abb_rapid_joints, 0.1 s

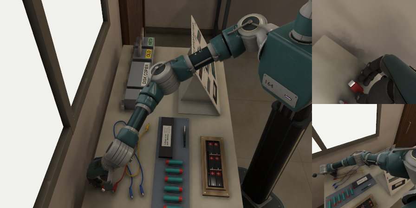R joints 59 25 -73 58 -147 76 -101, 666 -194 18, -16 2 -99, 74 -66 -13, 19, tips 15 29 125, 24 64 126, 6 63 125, -10 40 66, -21 39 60. Torso joints 740. Base. Camera 825 388 1012, -39 -58 -71, -83 55 1
MoveAbsJ [58.8,24.6,-72.7,58.5,-146.5,75.9,-100.8], vmax, fine, tool0;
g_MoveTo 18.8;
Set_thumb [14.9,29.4,124.6];
Set_index [23.5,63.6,125.7];
Set_middle [6.0,62.7,125.5];
Set_ring [-9.6,40.2,65.9];
Set_little [-20.7,39.1,59.6];
Set_torso [740.5];
Set_base [0.0,0.0,0.0];

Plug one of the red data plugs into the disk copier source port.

MoveAbsJ [58.7,23.7,-72.2,56.9,-145.8,76.8,-99.7], vmax, fine, tool0;
g_MoveTo 17.4;
Set_thumb [15.0,30.5,124.7];
Set_index [23.6,62.7,124.8];
Set_middle [6.0,62.9,125.6];
Set_ring [-9.8,41.0,66.2];
Set_little [-21.3,39.1,59.6];
Set_base [-0.1,0.1,0.0];
